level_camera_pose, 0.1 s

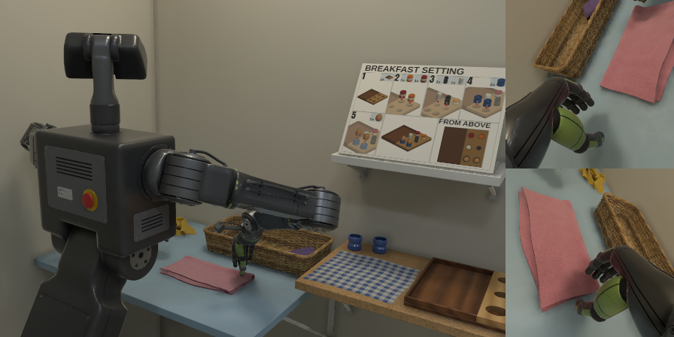R -26 643 1412, -1 100 1, -27 -1 96, 45, tips 15 17 124, 21 77 125, 4 77 125, -13 77 122, -27 79 109. L -313 627 1600, 1 100 -2, -95 0 -31, 46, tips 15 -16 125, 21 -77 125, 4 -77 125, -13 -78 122, -27 -79 109. Base. Camera 707, 1 23 97, 100 -2 0
R494661603499600501473499596045t500500500i500500500m500500500r500500500l500500500 L422657650501600498405500469046t500500500i500500500m500500500r500500500l500500500 B500500500

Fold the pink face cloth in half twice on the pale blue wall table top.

R493662602497600503459496591045i500500501r500501500l500501500 L419657651501600499403500478046i500499500m500499500r500500499
